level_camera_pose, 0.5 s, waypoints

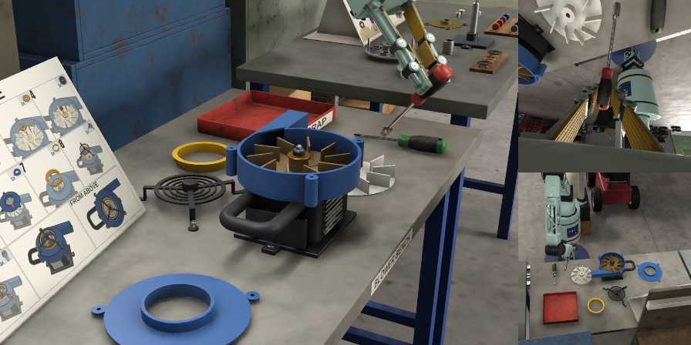R 312 404 1357, 39 69 -60, 84 -1 54, 32. Base. Camera 603, 0 40 92, 100 0 0
R578601589539569440584499554032 B500500500

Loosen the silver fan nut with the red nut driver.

R569594574517527405598501518000
